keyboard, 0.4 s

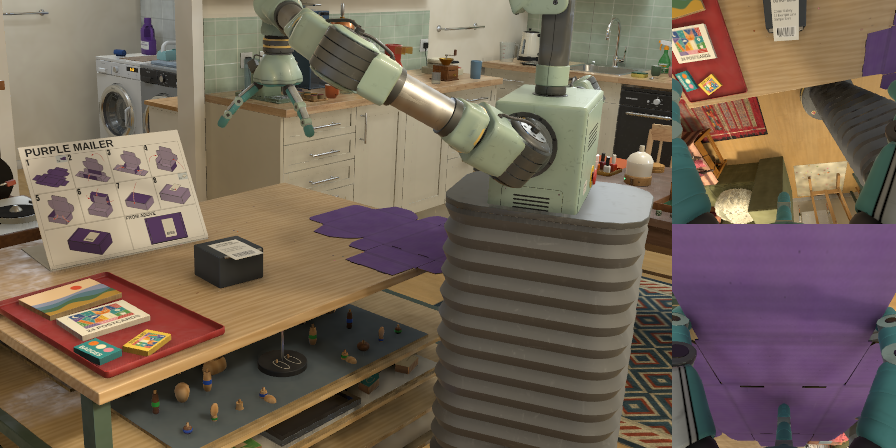R 401 700 2190, -12 98 -13, 31 -9 -95, 142, tips 0 -98 136, 85 50 136, -81 47 139. L -107 317 1617, 0 100 0, 39 0 92, 142, tips 0 109 127, 94 -54 130, -94 -54 130. Base. Camera 1587, 1 30 95, 100 -3 0

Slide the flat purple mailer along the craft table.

R> d27 f1 s1 q3
